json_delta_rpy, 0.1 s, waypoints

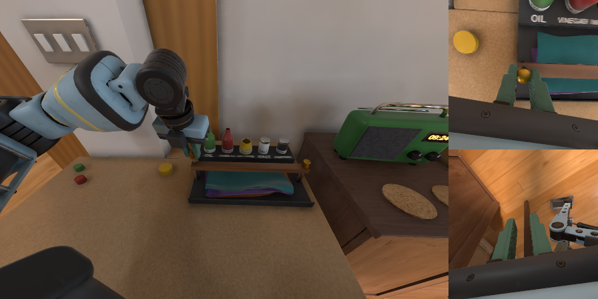R 269 -430 62, 1 0 -100, -100 -1 -1, 20. L 513 233 119, 27 5 -96, 17 -99 -1, 18. Base. Head 22 38. Camera 248 32 379, 73 29 -62, 37 -93 0

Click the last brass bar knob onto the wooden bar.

{"right": {"position": {"x": -0.4, "y": 0.4, "z": 0.9}, "rotation": {"roll": 0.0, "pitch": -0.1, "yaw": 0.0}}, "left": {"position": {"x": 0.1, "y": -1.9, "z": -8.3}, "rotation": {"roll": -0.1, "pitch": -0.1, "yaw": -0.1}, "grip": 0.00}, "head": {"pan": -0.2, "tilt": 0.1}}
